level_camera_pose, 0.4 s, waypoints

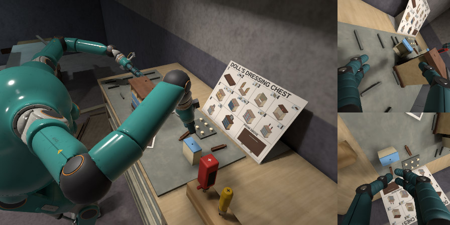R 74 477 559, 23 91 36, -24 -30 92, 3, tips 0 -11 145, 12 9 146, -12 9 146. L -164 564 1103, 75 47 -47, -11 -62 -78, 110, tips 0 64 146, 12 -63 147, -12 -62 147. Base. Camera 689, 0 60 80, 100 0 0
R518619390523591536476470592003t500500500i500500500m500500500 L459641526575547453489438422110t500500500i500500500m500500500 B500500500

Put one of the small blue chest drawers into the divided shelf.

Rt500500499 L461639524573551455495439421099t500490500i500507500m500507500
